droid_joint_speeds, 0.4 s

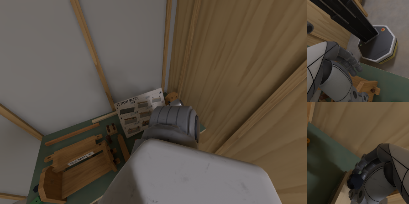R joints -21 7 60 109 -13 -93 70, -10 -704 909, 1 0 -100, -70 -72 0, 29, tips 15 30 133, 26 76 136, 6 75 135, -11 47 60. L joints 103 44 -116 87 -41 64 44, 570 75 1139, 31 -10 -95, 94 16 29, 44, tips 14 -21 134, 25 -81 135, 7 -81 136, -11 -44 71. Torso joints 890. Base. Head -75 42. Camera 75 -84 1596, 20 -72 -67, -96 -26 0

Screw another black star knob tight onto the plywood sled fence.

[0.00, 0.00, 0.00, -0.01, 0.00, 0.00, 0.00, 0.63, -0.003, -0.017, 0.000, 0.000, 0.016, 0.000, 0.003, 0.018, 0.001, -0.001, -0.001, 0.004, 0.00, 0.00, 0.00, 0.00, 0.00, 0.00, 0.00, 0.58, 0.000, 0.000, 0.000, 0.000, 0.000, 0.000, 0.000, 0.000, 0.000, 0.000, 0.000, 0.000, 0.000, 0.000, 0.000, 0.000, 0.00, 0.00]
